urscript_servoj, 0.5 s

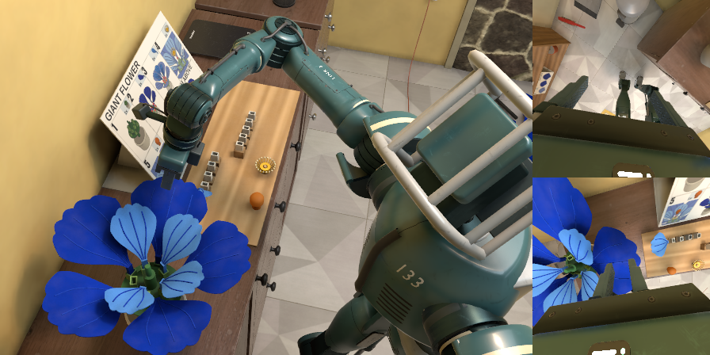R joints 113 63 -96 111 92 -95 72, 451 -303 327, 23 -8 -97, -40 -91 -1, 26. L joints 105 56 -90 113 -78 98 -122, 407 235 298, 0 0 -100, 0 -100 0, 110. Torso joints 438. Base. Camera 467 447 1242, -17 -61 -78, -98 21 5
servoj([1.9669, 1.0968, -1.6668, 1.9425, 1.6036, -1.6552, 1.2487]) # right
rq_move(194) # right
servoj([1.8284, 0.9827, -1.5741, 1.9773, -1.3548, 1.7051, -2.1322]) # left
rq_move(0) # left
set_torso([0.438])
set_base([0.000, 0.000, 0.0000])

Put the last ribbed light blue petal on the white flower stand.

servoj([1.8655, 1.5207, -1.6359, 1.9440, 1.6557, -1.5464, 0.0506]) # right
servoj([1.8281, 0.9821, -1.5747, 1.9763, -1.3558, 1.7055, -2.1328]) # left
set_base([0.000, 0.000, 0.0001])
